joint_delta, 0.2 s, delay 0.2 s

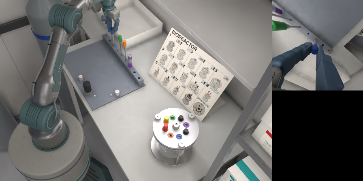R joints -12 44 67 0 70 15, 692 143 173, 0 -1 -100, 5 100 -1, 18. Torso joints 174. Base. Camera -248 -668 1223, 50 34 -80, 56 -83 0

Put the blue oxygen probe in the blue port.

R500484458499558500491 B500500500
